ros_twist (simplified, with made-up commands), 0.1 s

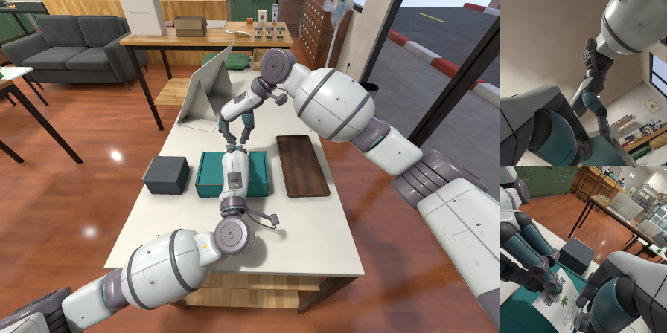R 733 40 954, 0 0 -100, -1 100 0, 10, tips 21 43 153, 30 73 155, 6 74 155. L 660 41 961, 92 10 -37, -36 -6 -93, 0, tips 22 -49 153, 25 -65 155, 9 -56 78. Base. Head 0 47. Camera 221 1 1374, 68 0 -73, 0 -100 0

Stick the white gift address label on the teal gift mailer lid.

right_twist: {linear: {x: -0.016, y: -0.002, z: -0.053}, angular: {x: 0.00, y: 0.00, z: 0.00}}
right_gripper: {position: 0.010}
right_thumb: {thumb_x: 0.000, thumb_y: 0.000, thumb_z: 0.000}
right_index: {index_x: 0.000, index_y: 0.000, index_z: 0.000}
right_middle: {middle_x: 0.000, middle_y: 0.000, middle_z: 0.000}
left_twist: {linear: {x: -0.017, y: -0.001, z: -0.073}, angular: {x: -0.14, y: 0.13, z: 0.04}}
left_gripper: {position: 0.000}
left_thumb: {thumb_x: 0.000, thumb_y: 0.000, thumb_z: 0.000}
left_index: {index_x: 0.000, index_y: 0.000, index_z: 0.000}
left_middle: {middle_x: 0.000, middle_y: 0.000, middle_z: 0.000}
cmd_vel: {linear: {x: 0.000, y: 0.000}, angular: {z: 0.00}}
head: {pan: 0.00, tilt: 0.00}
